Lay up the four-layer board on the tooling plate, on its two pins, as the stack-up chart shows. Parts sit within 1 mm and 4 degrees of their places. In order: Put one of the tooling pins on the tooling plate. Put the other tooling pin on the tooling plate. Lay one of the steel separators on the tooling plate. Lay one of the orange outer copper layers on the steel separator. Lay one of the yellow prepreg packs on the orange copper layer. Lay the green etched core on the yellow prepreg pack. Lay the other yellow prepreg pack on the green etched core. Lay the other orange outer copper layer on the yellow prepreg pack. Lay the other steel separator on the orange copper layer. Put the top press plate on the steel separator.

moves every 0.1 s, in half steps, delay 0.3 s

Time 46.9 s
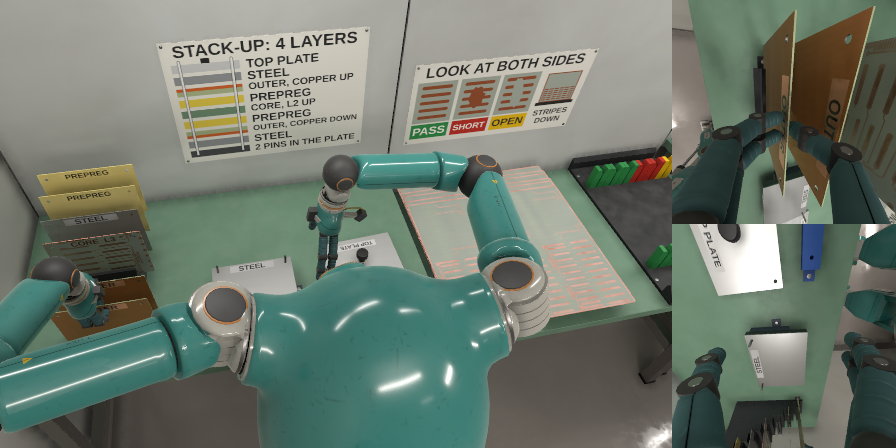C548 R498731438483598497521500402126t500425646i512574647m488574647e581684451 L382739401492594533480466592004t500512645i512491647m488491647e395655313

Lt500492495i500507496m500505497
Lt500488493i500510495m500509495
Lt500488493
Lt500487494i500510496m500509496
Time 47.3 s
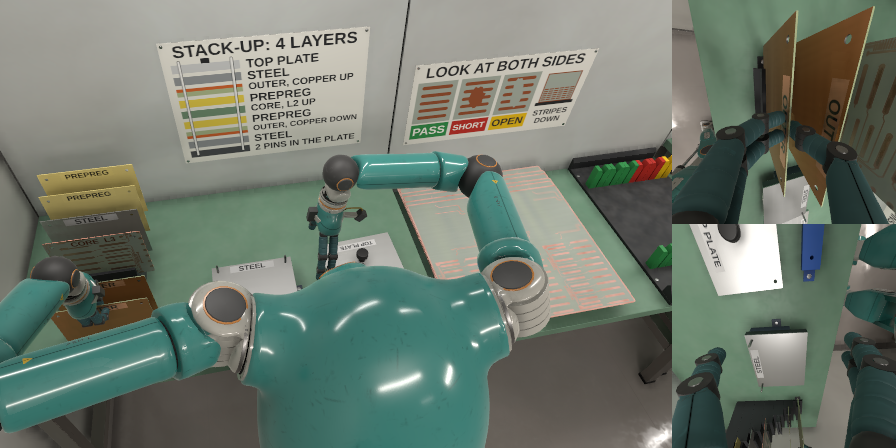C548 R498731438483598496521500402126t500425646i512574647m488574647e581684451 L382739401492594533480466592000t500510646i512493647m488493647e395655313

Lt500488494
L499492502492500498500
L499480504480500496500
L498472506464500493500e472494556
L498466508451500489500e462490587
L509456511449500488500e464490594
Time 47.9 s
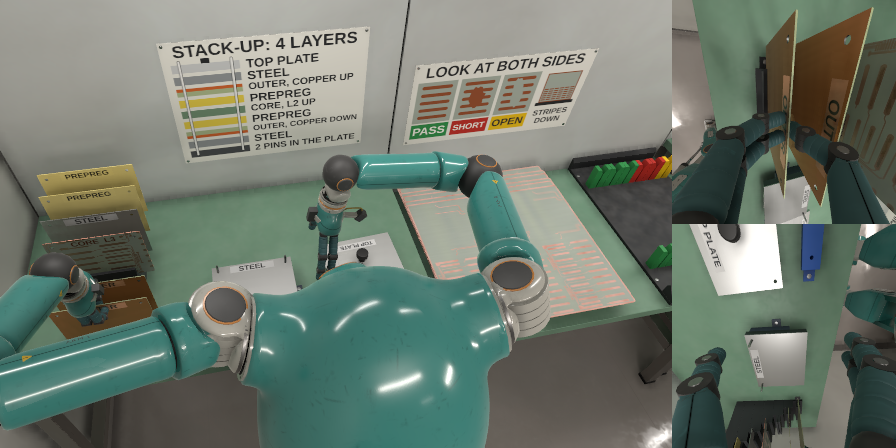C548 R498731438483598497521500402126t500425646i512574647m488574647e581684451 L382737401494596529480470593000t500509645i512494647m488494646e394655314

L529446515459500491500
L559452521473500494500
L591472524486500498500
L611486527494500500500
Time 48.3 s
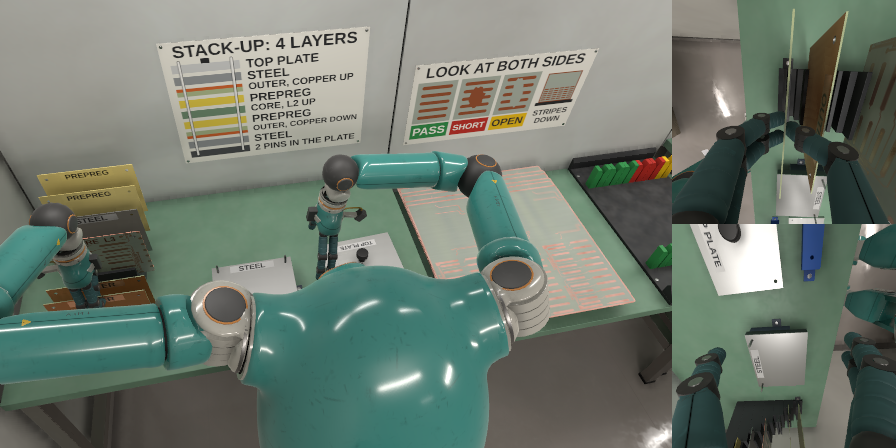C548 R498731438483598497521500402126t500425646i512574647m488574647e581684451 L383729402501600496479504598000t500508644i512495647m488494646e388653330

L617490528496500499500
L616488530496500499500
L616488530496500499500
L612488531495508496500
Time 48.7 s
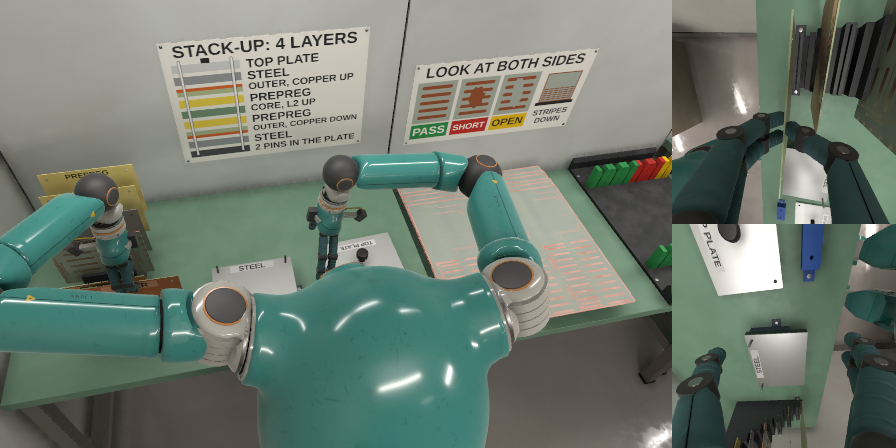C548 R498731438483598497521500402126t500425646i512574647m488574647e581684451 L404723407503599485479515597000t500508644i512495647m488494646e385651342

Re498500499 L606486531496522492500e512486594
L581484530498544487500e516484576
L550480528500570481500e515490553
L528480525501586477500e513494540
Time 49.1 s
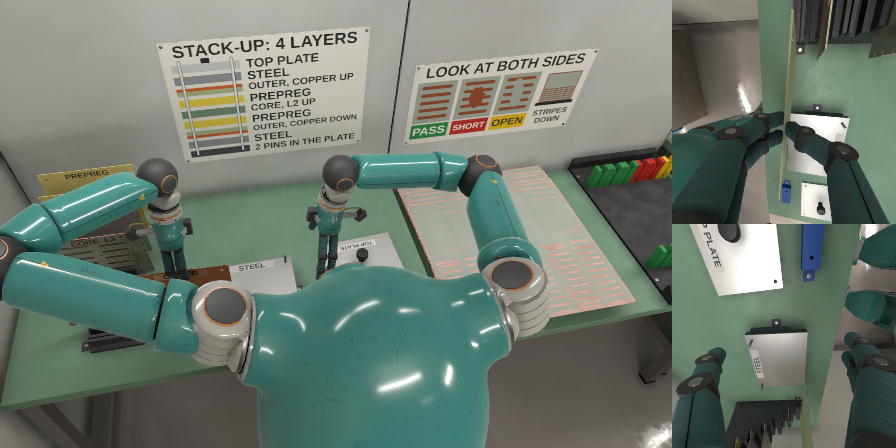C548 R498731438483598497521500402126t500425646i512574647m488574647e581684451 L429721413503598481484519597000t500508644i512495647m488494646e384650361

L522480524501592477500
L524482524501594477500
L523480526501592477500
L524482524501592477500
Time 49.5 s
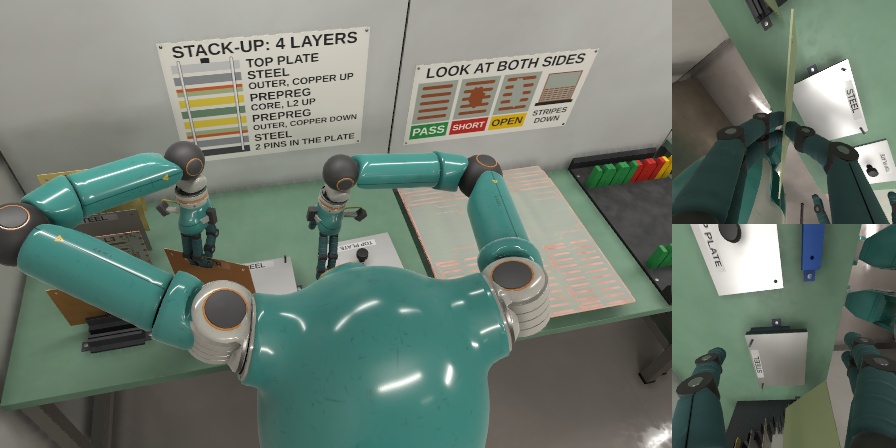C548 R498731438483598497521500402126t500425646i512574647m488574647e581684451 L440716419506598479539517590000t500508644i512495647m488494646e388647375

L524486524501592475500
L524494524499592470500
L523508526496590465500t500490496i500510495e511514537
L523518526494586460500e513520540
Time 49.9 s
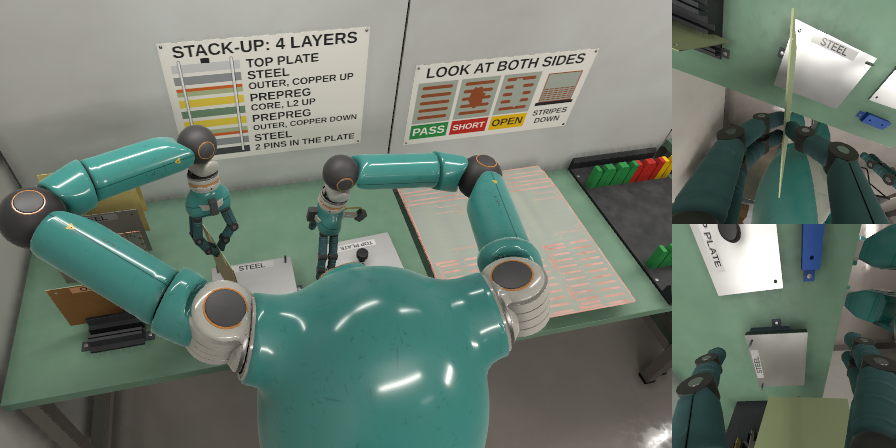C548 R498731438483598497521500402126t500425646i512574647m488574647e581684451 L445713424506597476590505543000t500508644i512495647m488494646e390648383

L521522526492584458500e515530545
L523522526493586456500e520536550
L523522526493586456500e526538556
L523524526492586458500e532542558
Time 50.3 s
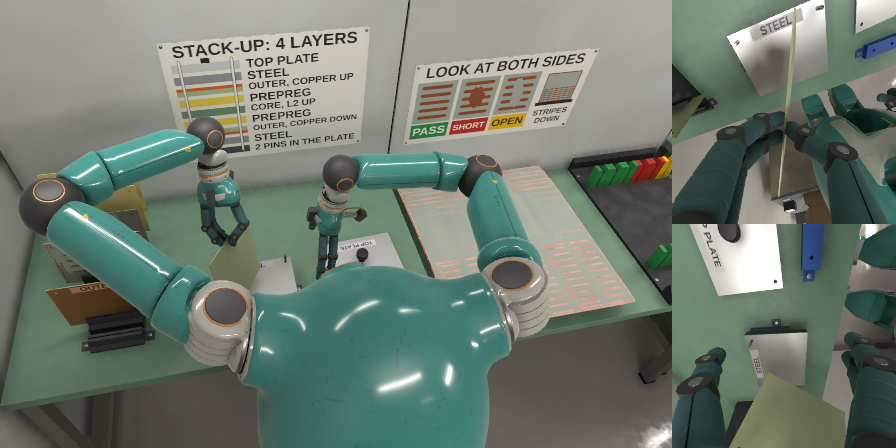C548 R498731438483598497521500402126t500425646i512574647m488574647e581685451 L451714430513593466595479479000t500508645i512495646m488494646e393651392

L525524527492586458500e538544560
L521534526487572460500e543548557
L513558525477550468500
L504566522474528477500
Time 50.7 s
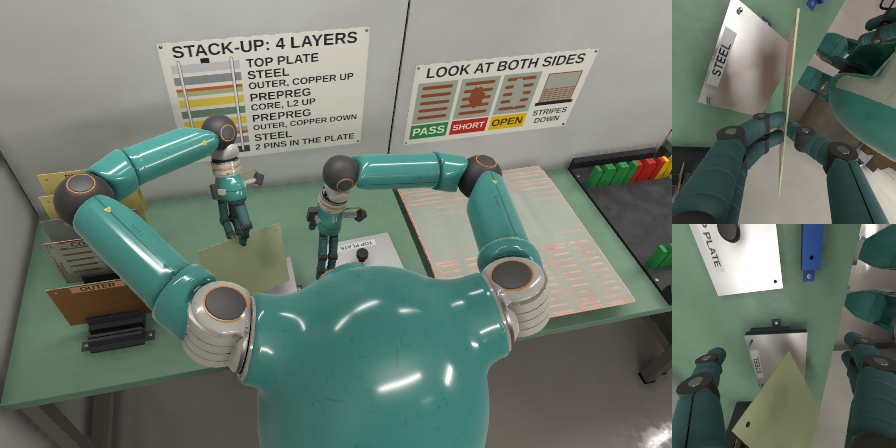C548 R498731438483598497521500402126t500425646i512574647m488574647e581685451 L456719435516586451552451431000t500509645i512495646m488494646e399660404

L500562515474512488500e540552538
L500540508481502494500e530526524
L499516504
hold
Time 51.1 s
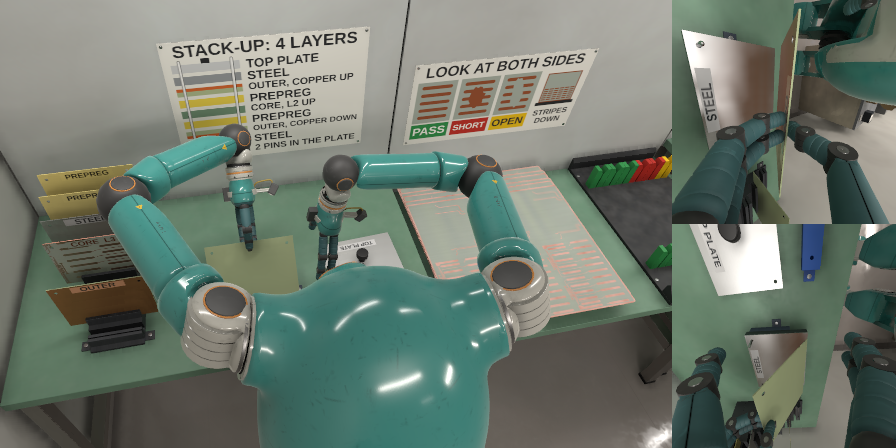C548 R498731438483598496521500402126t500425646i512574647m488574647e581684451 L458731440515572433516431429000t500509645i512495646m488494646e409673416

hold
hold
hold
hold
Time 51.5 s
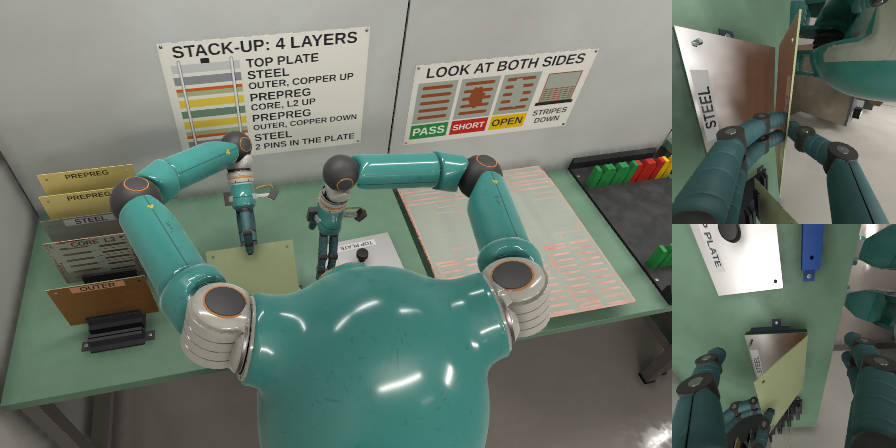C548 R498731438483598497521500402126t500425646i512574647m488574647e581684451 L458735440516568429514427433000t500509645i512495646m488494646e413676419

hold
L499516504499498504500
L496532511498496506500
L495544523
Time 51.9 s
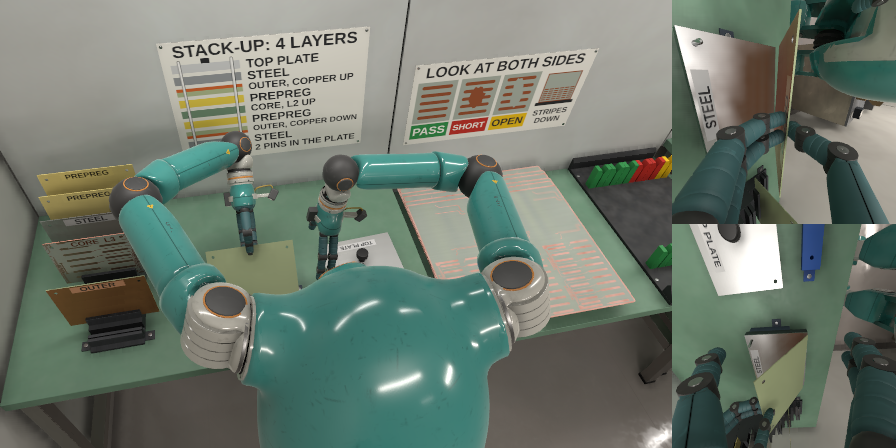C548 R498731438483598496521500402126t500425646i512574647m488574647e581684451 L458735440516568429515427433000t500509645i512495646m488494646e413676419

L491548535500498500500
L491552535
L492554531
L494550525
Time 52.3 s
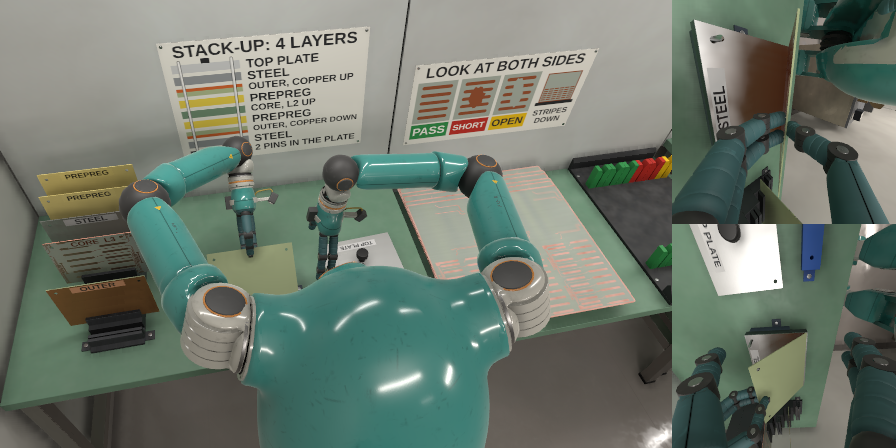C548 R498731438483598497521500402126t500425646i512574647m488574647e581684451 L457742444516568428518427434000t500509645i512495646m488494646e415680421

L497540518
L497524510
hold
L500500500m500511495
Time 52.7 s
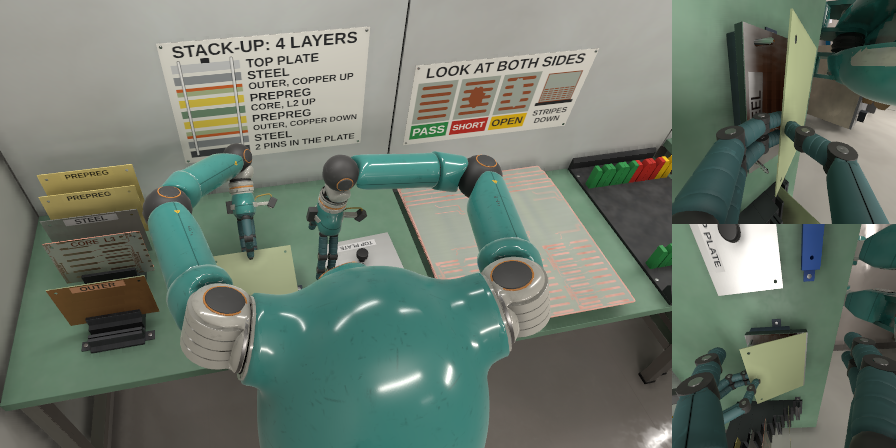C548 R498731438483598497521500402126t500425646i512574647m488574647e581684451 L455753451516568428518426435000t500508645i512495647m488494647e424688425

hold
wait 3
L500504500
L500508500
L500510500
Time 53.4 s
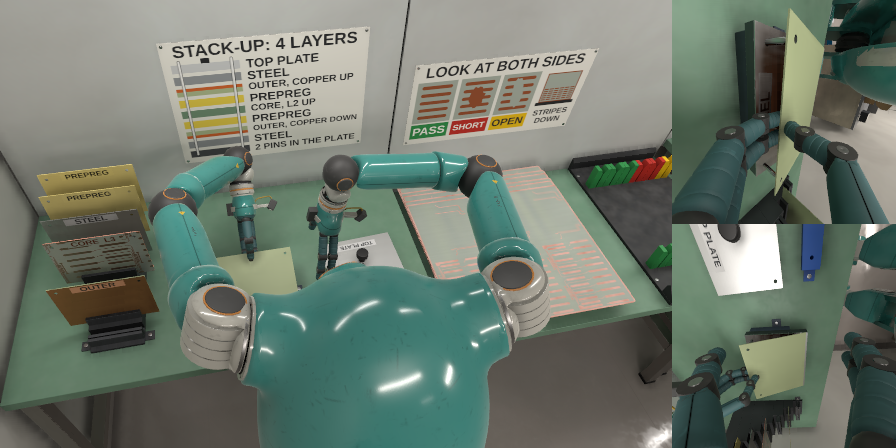C548 R498731438483598496521500402126t500425646i512574647m488574647e581684451 L455755451516568428518427434000t500508645i512494647m488494647e426690426

L500508500
L500510500
L500514500
L500516500
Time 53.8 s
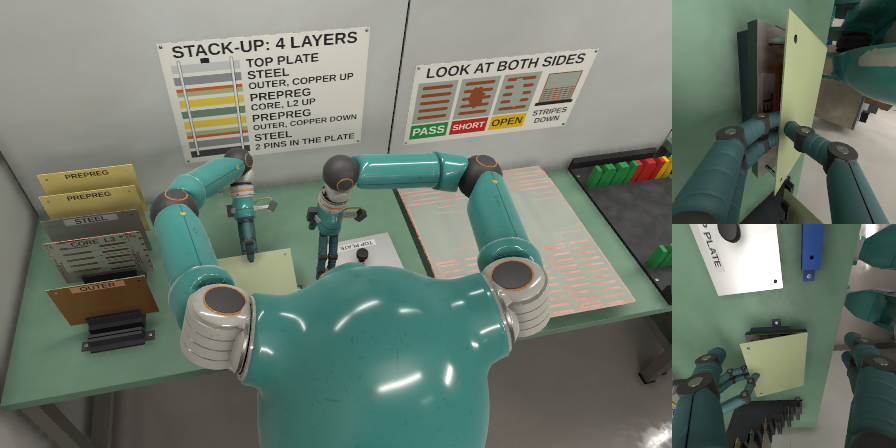C548 R498731438483598496521500402126t500425646i512574647m488574647e581684451 L455757451516568428518427434000t500508644i512494647m488493647e426691426

L499514502500502500500
hold
L500502500
hold
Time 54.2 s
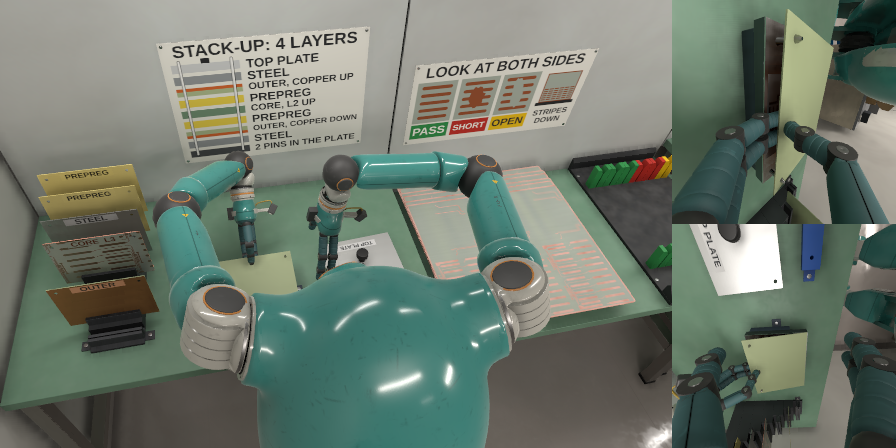C548 R498731438483598496521500402126t500425646i512574647m488574647e581684451 L455759451516568428518427434000t500508644i512494647m488493647e427692426

Lt500491496i500512494m500512493
hold
hold
Lt500496498i500506497m500507497
L500498500t500501500i500501500m500500501
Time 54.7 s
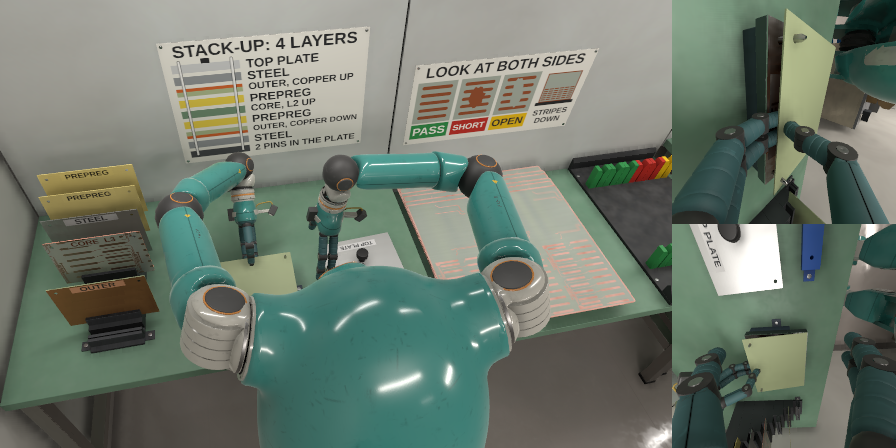C548 R498731438483598497521500402126t500425646i512574647m488574647e581684451 L455760451516568428517426434000t500508644i512494647m488493647e428693426

L500496500t500502500i500499500m500499500
L499496502502500501500t500503501i500497500m500498500
L498496506504500501500t500504500i500496499m500497499
L500496508506500502500t500506500i500493499m500493499
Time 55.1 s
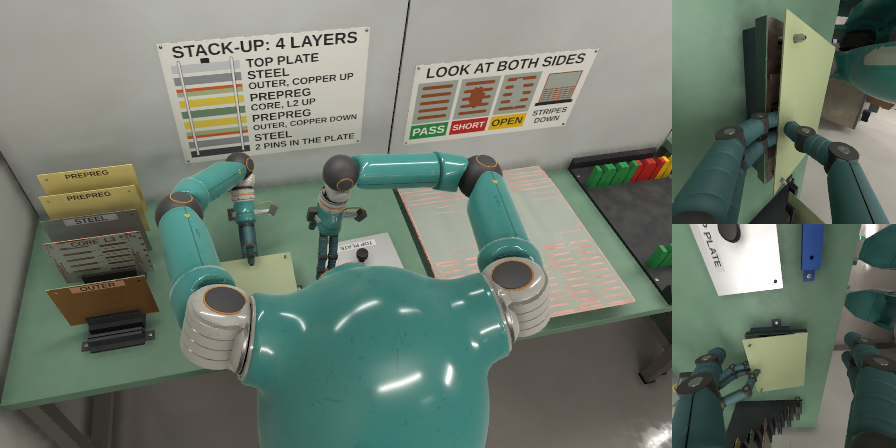C548 R498731438483598496521500402126t500425646i512574647m488574647e581684451 L455760451516568428517427434000t500509644i512492648m488491648e428693426

L499498510508500502500t500505500
L498500514510500501500t500503501i500497500
L497496518514500502500i500499500m500499500
L494486519517500505500m500501500
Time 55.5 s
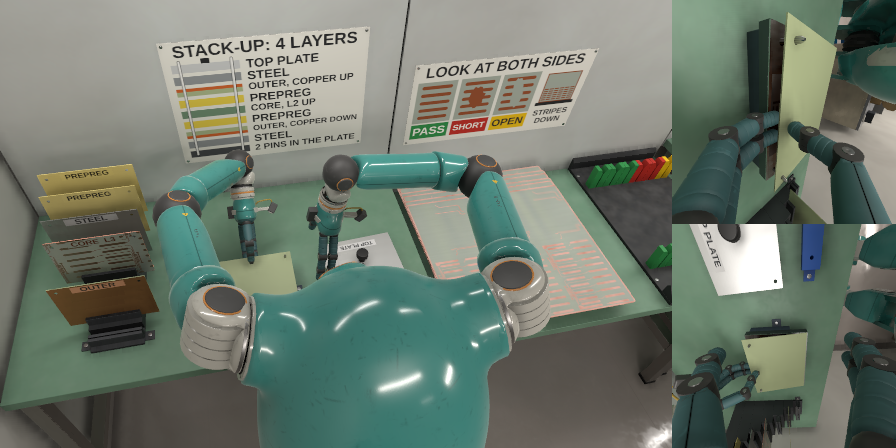C548 R498731438483598497521500402126t500425646i512574647m488574647e581684451 L455759453515570430518429432010t500514644i512487647m488487647e427692426

L494458513523496507500
L491430503524486512500e439428474
L473418500517460526500
L456418499509432538500
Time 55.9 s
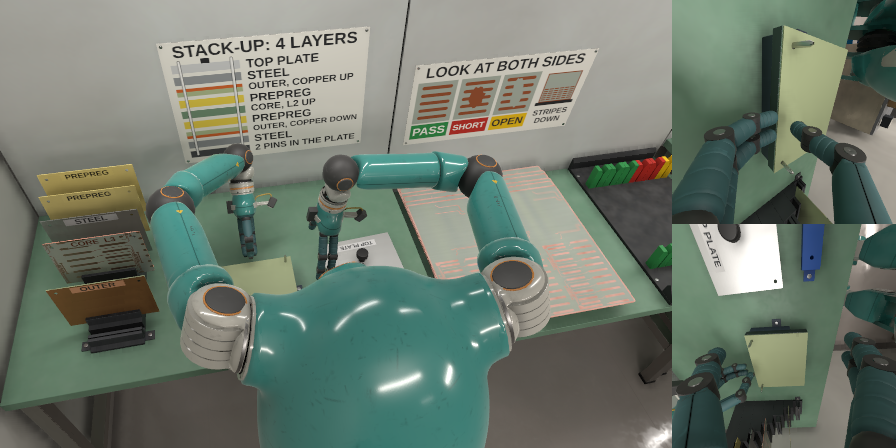C548 R498731438483598496521500402126t500425646i512574647m488574647e581684451 L454757456513578439520438424014t500516645i512485647m488485647e425688426

L449420501505416544500
L447418502505412545500
L445416502505412545500
L445418502503412545500e478434464
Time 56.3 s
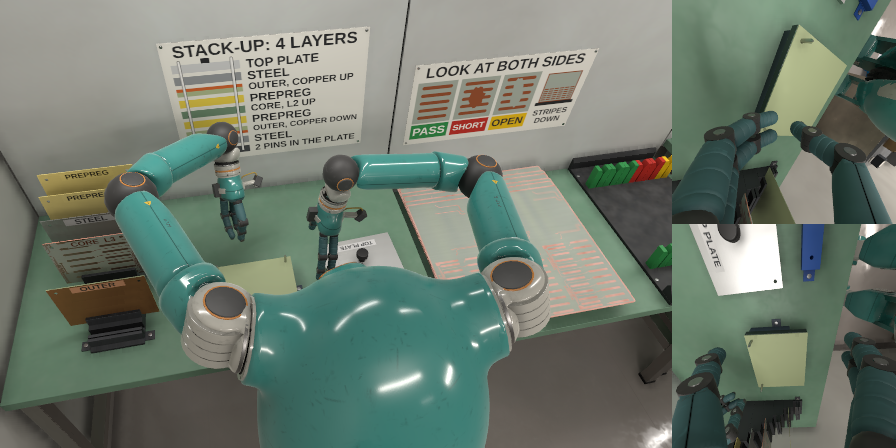C548 R498731438483598496521500402126t500425646i512574647m488574647e581684451 L447739457514588454559455433014t500516645i512485647m488485647e412673419

L445424502504408539500
L447428502510406535500
L447436502515406526500
L448442500521406519500
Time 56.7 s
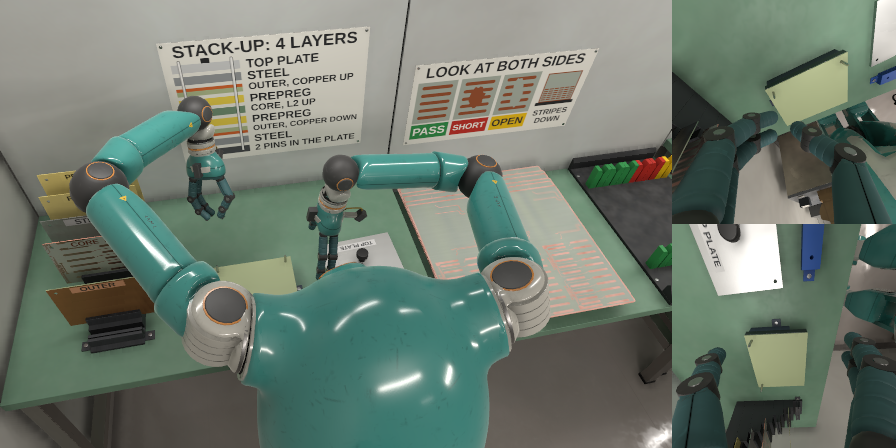C548 R498731438483598496521500402126t500425646i512574647m488574647e581685451 L435722458511593465598484487014t500516645i512485647m488485647e404658410

L448446498524406518500
L450446499524406516500e474468431
L449446501524404516500e479472435
L444450499525406514500e481480440
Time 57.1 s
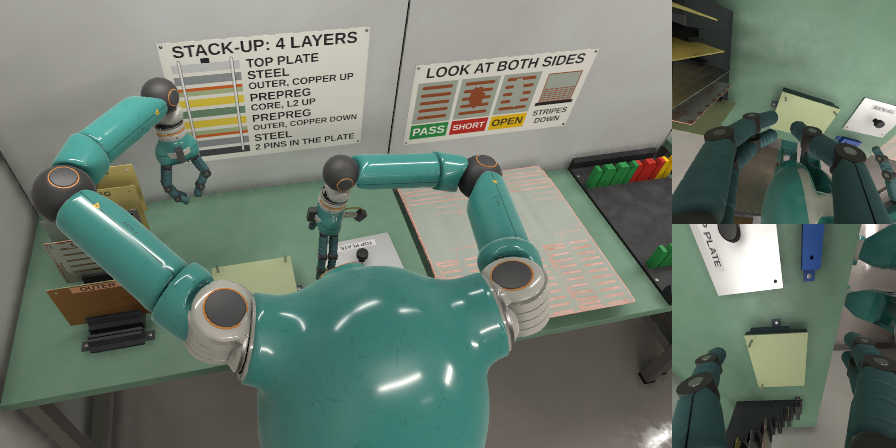C548 R498731438483598496521500402126t500425646i512574647m488574647e581685451 L423708459512598486584498555014t500516645i512485647m488485647e397649397

L425466491524418510500e478492436
L406478485525432506500
L396498478520448502500
L392506477517464499500
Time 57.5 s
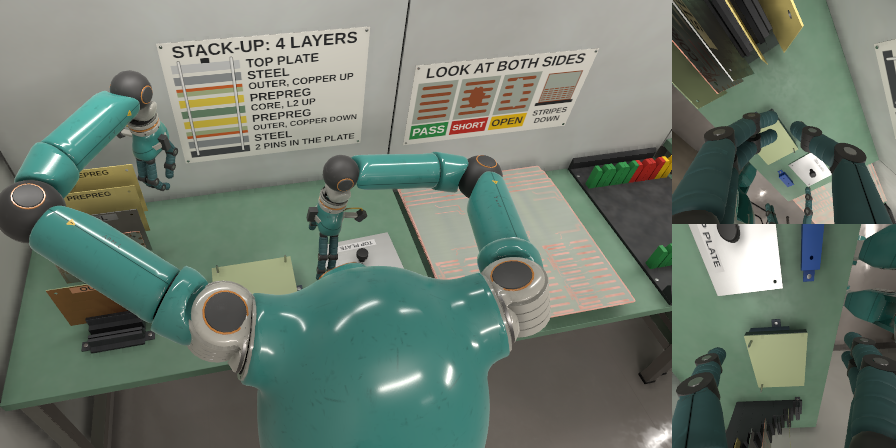C548 R498731438483598496521500402126t500425646i512574647m488574647e581685451 L411697459502599510529490595014t500516645i512485647m488485647e392644383

L392512477518472497500
L396512476518476497500
L416510480513480498500
L442508486510484501500
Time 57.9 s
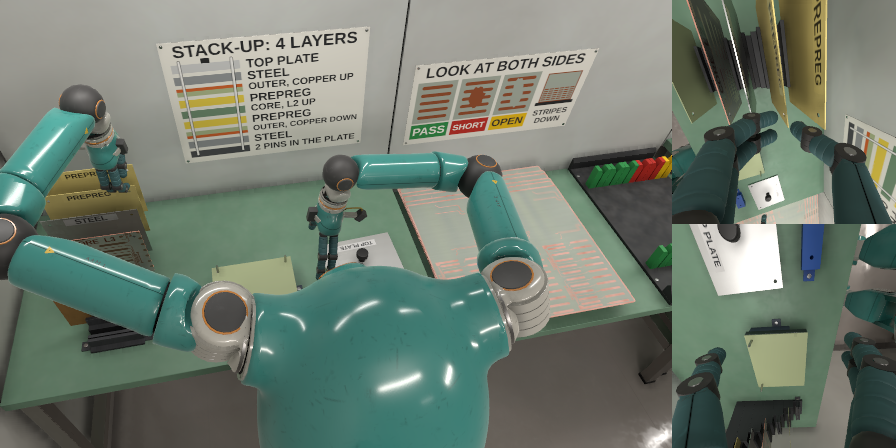C548 R498731438483598496521500402126t500425646i512574647m488574647e581685451 L387696455496597525494475597014t500516645i512485647m488485647e387646368

L471504493
L490500497502498501500
L500500500
hold
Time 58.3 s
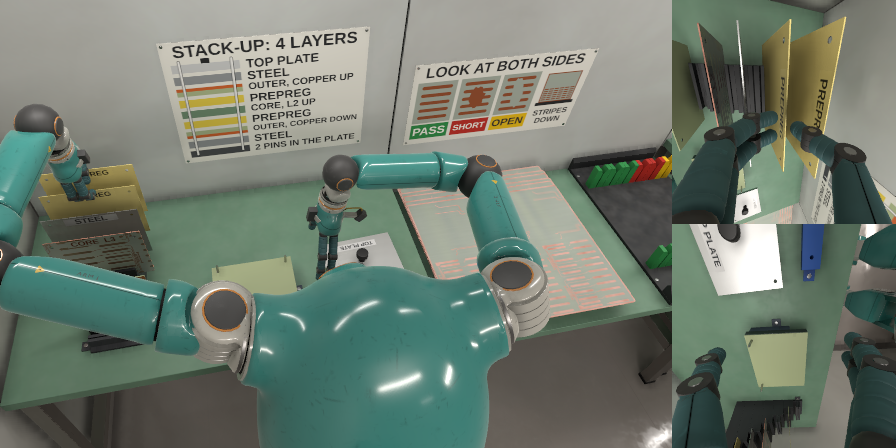C548 R498731438483598497521500402126t500425646i512574647m488574647e581685451 L371698451492594533480466592014t500516645i512485647m488485647e385649358

hold
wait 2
L497514510
L495530517
L496538513
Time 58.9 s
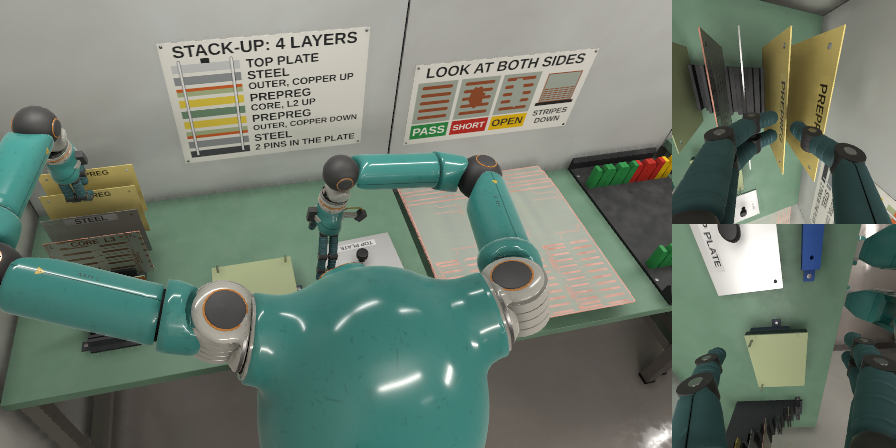C548 R498731438483598497521500402126t500425646i512574647m488574647e581685451 L371698451492594534480466592014t500516645i512485647m488485647e385649357

L499536504
L501522498
hold
hold
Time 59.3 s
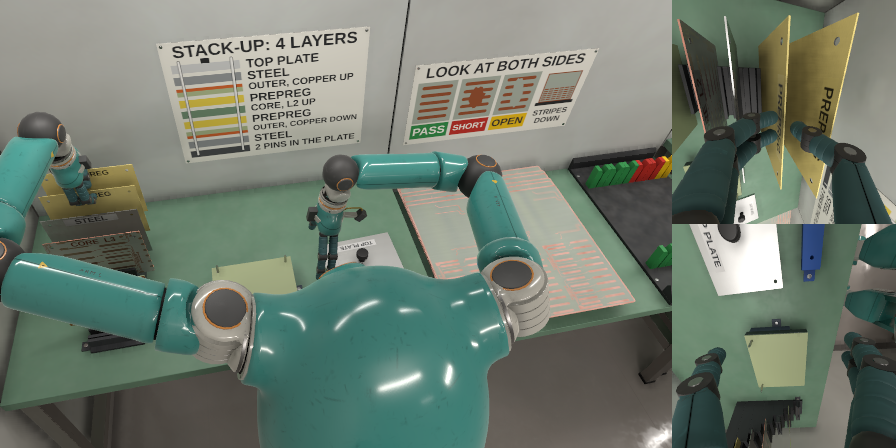C548 R498731438483598496521500402126t500425646i512574647m488574647e581685451 L370704454493594533480466592014t500516645i512485647m488485647e384650360

hold
Lt500496500i500504500m500504500
Lt500495500i500505500m500505500
Lt500495500i500505500m500505500
Lt500495500i500505500m500505500
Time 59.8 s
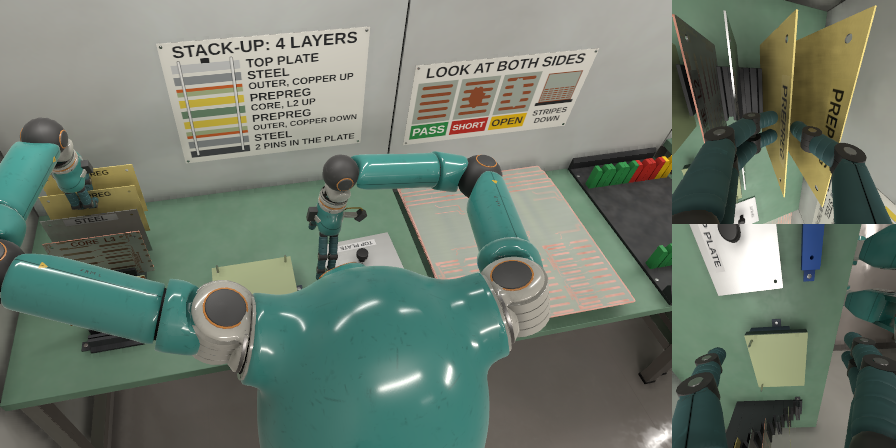C548 R498731438483598497521500402126t500425646i512574647m488574647e581685451 L370706453492594534480466592013t500516645i512485647m488485647e384650360

Lt500495500i500505500m500505500
Lt500495500i500505500m500505500
Lt500497499i500503499m500502499
Lt500492496i500506497m500505497
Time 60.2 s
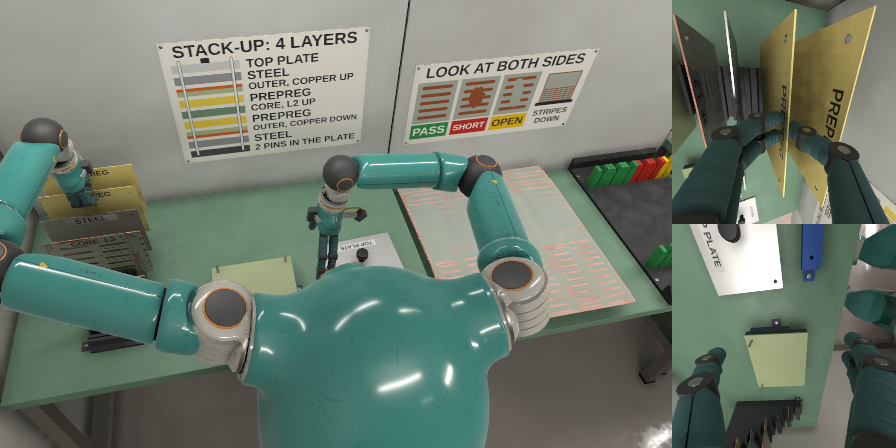C548 R498731438483598497521500402126t500425646i512574647m488574647e581685451 L370706453492594534480466592002t500510646i512491647m488491647e384650360

Lt500488493i500509495m500509495
Lt500488493
Lt500487494i500511496m500510496
Li500510496
L499498502498500499500
L499486504484500497500
L498474506469500492500
L500466508457500491500e524480596
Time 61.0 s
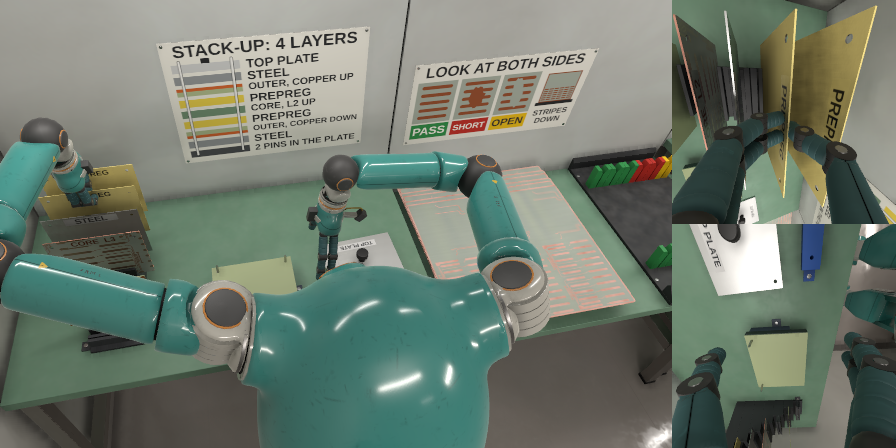C548 R498731438483598497521500402126t500425646i512574647m488574647e581685451 L370706453493594533480466592000t500508645i512493647m488493646e384650360

L503462509455500490500
L518452510466500494500
L539454510482500497500
L576468518
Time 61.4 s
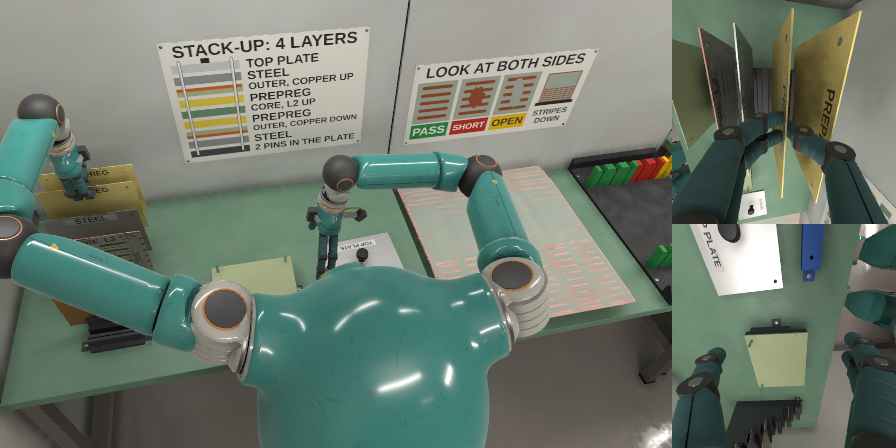C548 R498731438483598497521500402126t500425646i512574647m488574647e581684451 L370702454497599513479487597000t500507645i512493647m488493646e387648373

L607490525
L622500532
L622500532
L623500530e525482533
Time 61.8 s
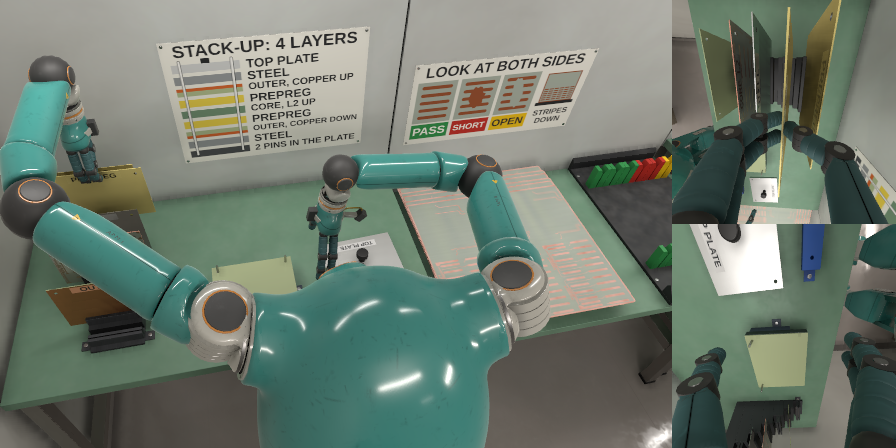C548 R498731438483598497521500402126t500425646i512574647m488574647e581684451 L379693456501600497479503598000t500506645i512493647m488492647e392644385

L621502528500500500500
L616512511492500500500
L608530490483500495500
L592550462473500492500
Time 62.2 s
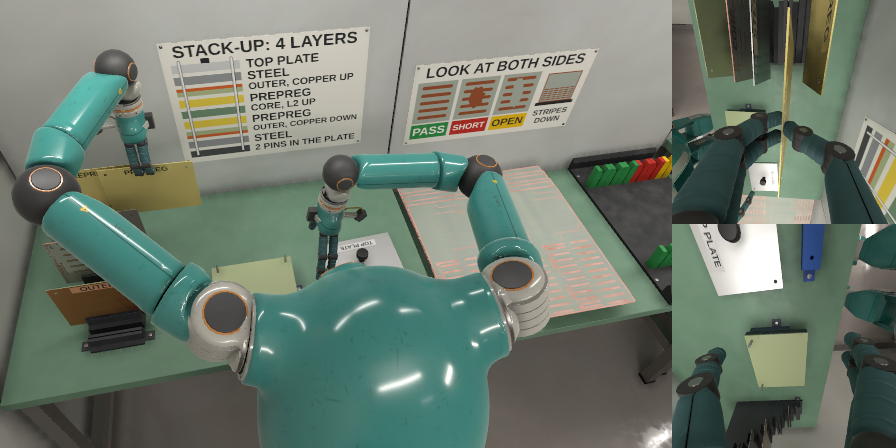C548 R498731438483598496521500402126t500425646i512574647m488574647e581684451 L406693463501600497479503598000t500506645i512493647m488493647e396642391

L576564438465500491500
L569570427461498492500t500490495i500511495m500511495e509518524
L569570427461500492500
L570572430459500489500
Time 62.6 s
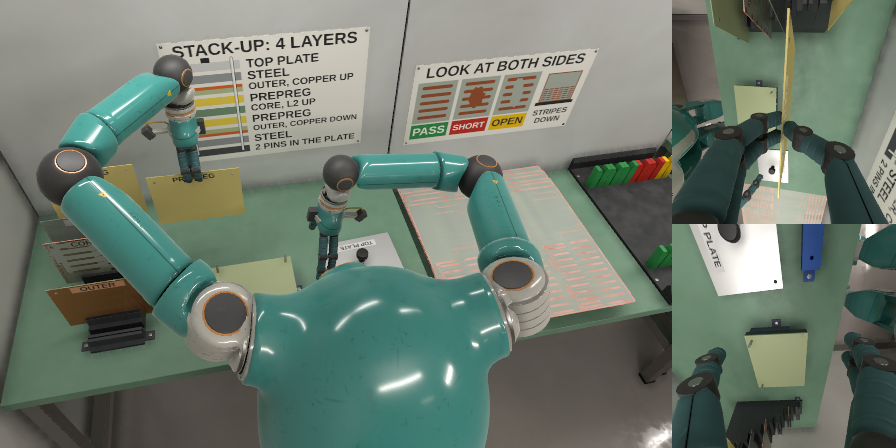C548 R498731438483598496521500402126t500425646i512574647m488574647e581684451 L430699460503599485479515597000t500506645i512493647m488493647e402642399

L568574436457500489500
L561574460451500489500
L550574486445500487500
L538564506451498489500
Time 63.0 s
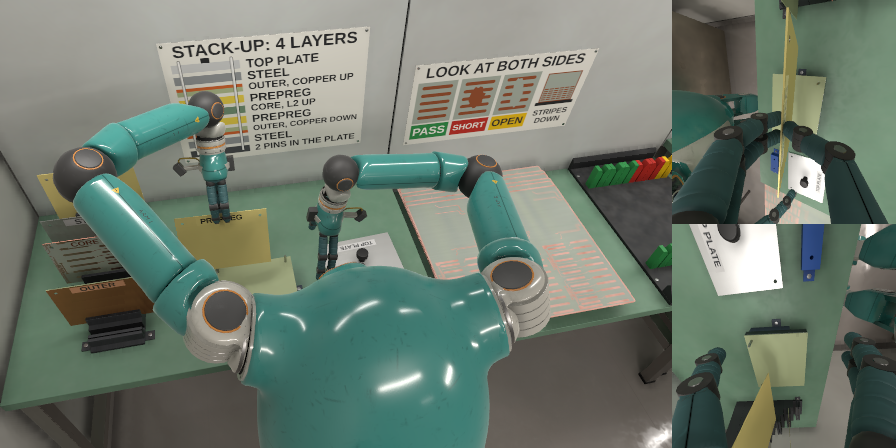C548 R498731438483598497521500402126t500425646i512574647m488574647e581684451 L446715444509590456481545587000t500506645i512493647m488493647e404647406

L525546514463500491500
L513522511481500494500
L504508501
L500500500500500500500
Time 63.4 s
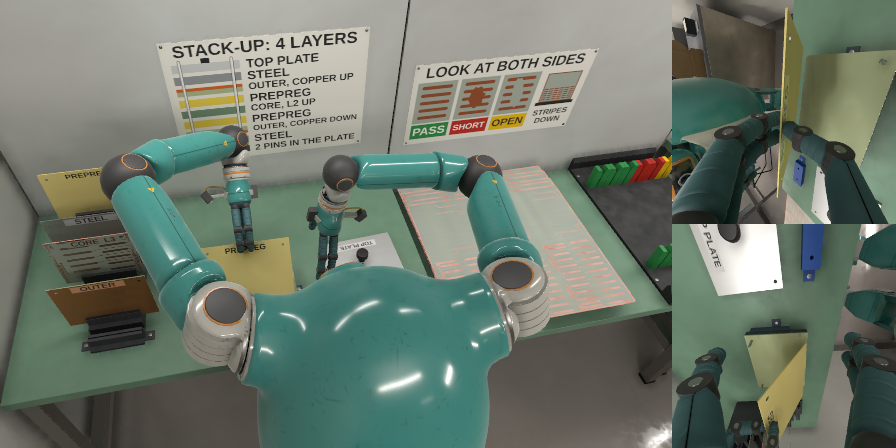C548 R498731438483598496521500402126t500425646i512574647m488574647e581685451 L457730438516566426486575564000t500506645i512493647m488493647e415664420

L500500500
hold
hold
hold
